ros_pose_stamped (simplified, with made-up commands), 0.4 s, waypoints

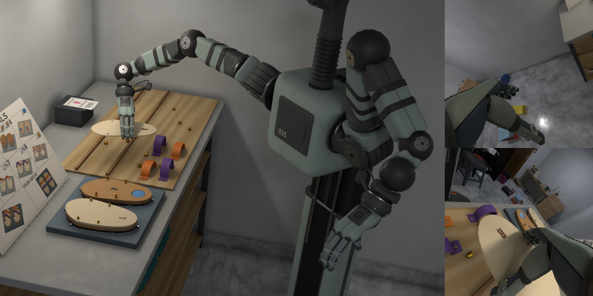R 337 -577 117, -4 6 -100, 44 90 3, 81, tips 13 -19 98, 18 97 99, 4 95 103, -10 97 98. L 327 415 297, -1 -1 -100, -100 -1 1, 81, tips 13 10 103, 18 -89 104, 3 -90 105, -11 -90 102. Base. Camera 1121 1049 1051, -52 -71 -48, -83 55 9
right_pose: {position: {x: 0.3368, y: -0.5769, z: 0.1171}, orientation: {x: -0.223, y: -0.974, z: -0.023, w: 0.027}}
right_gripper: {position: 0.0806}
right_thumb: {thumb_x: 0.0134, thumb_y: -0.0189, thumb_z: 0.0985}
right_index: {index_x: 0.0175, index_y: 0.0969, index_z: 0.0992}
right_middle: {middle_x: 0.0036, middle_y: 0.0951, middle_z: 0.1026}
right_ring: {ring_x: -0.0102, ring_y: 0.0968, ring_z: 0.0981}
left_pose: {position: {x: 0.3268, y: 0.4147, z: 0.2973}, orientation: {x: 0.711, y: -0.704, z: 0.001, w: 0.006}}
left_gripper: {position: 0.0806}
left_thumb: {thumb_x: 0.0126, thumb_y: 0.0103, thumb_z: 0.1033}
left_index: {index_x: 0.0177, index_y: -0.0890, index_z: 0.1043}
left_middle: {middle_x: 0.0034, middle_y: -0.0895, middle_z: 0.1053}
left_ring: {ring_x: -0.0105, ring_y: -0.0901, ring_z: 0.1021}
base: {forward: 0.0000, left: 0.0000, turn_left: 0.000}

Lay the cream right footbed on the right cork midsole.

right_pose: {position: {x: 0.3902, y: -0.4818, z: 0.1397}, orientation: {x: -0.271, y: -0.962, z: -0.024, w: 0.027}}
right_thumb: {thumb_x: 0.0101, thumb_y: -0.0152, thumb_z: 0.0995}
right_index: {index_x: 0.0169, index_y: 0.0902, index_z: 0.1019}
right_middle: {middle_x: 0.0040, middle_y: 0.0877, middle_z: 0.1042}
right_ring: {ring_x: -0.0094, ring_y: 0.0913, ring_z: 0.1000}
left_pose: {position: {x: 0.3275, y: 0.4150, z: 0.2970}, orientation: {x: 0.710, y: -0.704, z: 0.000, w: 0.006}}
base: {forward: -0.0001, left: 0.0001, turn_left: 0.000}
